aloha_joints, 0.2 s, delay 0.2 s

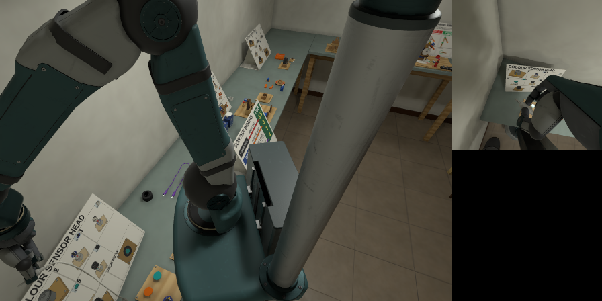R joints -12 2 128 44 68, 416 110 529, -25 52 -82, 50 -66 -57, 0, tips 18 35 106, 19 55 107, 7 45 63. Torso joints 943. Base. Camera 76 333 1043, -10 -71 -70, -99 14 0
[-0.203, 0.036, 2.239, 0.766, 1.192, 0.00, 0.018, 0.035, 0.106, 0.019, 0.055, 0.107, 0.007, 0.045, 0.063, 0.943, 0.000, 0.000, 0.000]

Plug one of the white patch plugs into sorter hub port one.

[-0.205, 0.032, 2.242, 0.766, 1.194, 0.00, 0.022, 0.054, 0.095, 0.024, 0.035, 0.091, 0.007, 0.045, 0.063, 0.943, -0.039, -0.003, 0.160]
